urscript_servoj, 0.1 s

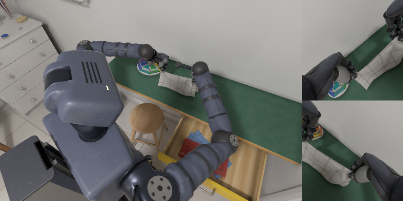R joints 70 9 -62 80 43 -75 38, 633 66 954, 4 8 -100, 91 41 7, 0, tips 14 38 125, 21 52 126, 4 50 126, -13 47 122, -28 49 110. L joints 85 58 -85 113 51 -72 71, 576 247 955, 8 -5 -100, -98 -17 -7, 0, tips 15 -37 125, 22 -50 126, 4 -49 125, -13 -47 121, -28 -49 109. Torso joints 648. Base. Camera 39 -277 1643, 38 47 -80, 74 -67 -5
servoj([1.2298, 0.1544, -1.0888, 1.3972, 0.7510, -1.3049, 0.6652]) # right
rq_move(255) # right
set_thumb([0.014, 0.038, 0.125]) # right
set_index([0.021, 0.052, 0.126]) # right
set_middle([0.004, 0.050, 0.126]) # right
set_ring([-0.013, 0.047, 0.122]) # right
set_little([-0.028, 0.049, 0.110]) # right
servoj([1.4758, 1.0175, -1.4757, 1.9725, 0.8941, -1.2608, 1.2315]) # left
rq_move(255) # left
set_thumb([0.015, -0.037, 0.125]) # left
set_index([0.022, -0.050, 0.126]) # left
set_middle([0.004, -0.049, 0.125]) # left
set_ring([-0.013, -0.047, 0.121]) # left
set_little([-0.028, -0.049, 0.109]) # left
set_torso([0.648])
set_base([0.000, 0.000, 0.0000])

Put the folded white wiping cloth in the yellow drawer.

servoj([1.2494, 0.1632, -1.0718, 1.4197, 0.7708, -1.3387, 0.6646]) # right
set_thumb([0.016, 0.054, 0.120]) # right
set_index([0.020, 0.042, 0.122]) # right
set_middle([0.005, 0.046, 0.124]) # right
set_ring([-0.013, 0.048, 0.122]) # right
set_little([-0.028, 0.050, 0.110]) # right
servoj([1.5076, 1.0144, -1.4659, 1.9849, 0.9256, -1.2938, 1.2272]) # left
set_thumb([0.016, -0.051, 0.121]) # left
set_index([0.020, -0.042, 0.123]) # left
set_middle([0.004, -0.046, 0.124]) # left
set_ring([-0.013, -0.048, 0.122]) # left
set_little([-0.028, -0.050, 0.109]) # left
set_torso([0.649])
set_base([0.000, 0.000, 0.0001])
